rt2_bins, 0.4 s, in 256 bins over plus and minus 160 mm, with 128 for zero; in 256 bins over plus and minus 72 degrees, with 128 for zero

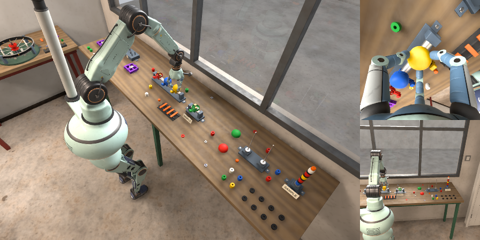R 498 -20 89, 1 -1 -100, -99 -13 -1, 47, tips 0 -32 146, 27 16 146, -28 15 146. Base. Camera -192 -851 1021, 42 49 -76, 76 -65 0

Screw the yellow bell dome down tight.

0 128 128 133 128 128 148 161 128 117 130 138 134 130 117 137 131 128 128 128
